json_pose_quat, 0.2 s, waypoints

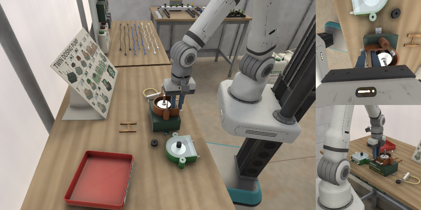R 389 232 100, 1 0 -100, 95 32 1, 19. Base. Camera 388 801 575, 10 -76 -64, -99 -16 3
{"arm": {"position": [0.389, 0.232, 0.100], "rotation": [0.005, 0.584, 0.811, 0.000], "gripper": 0.019}, "base": [0.000, 0.000, 0.000]}

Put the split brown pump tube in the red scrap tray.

{"arm": {"gripper": 0.000}}
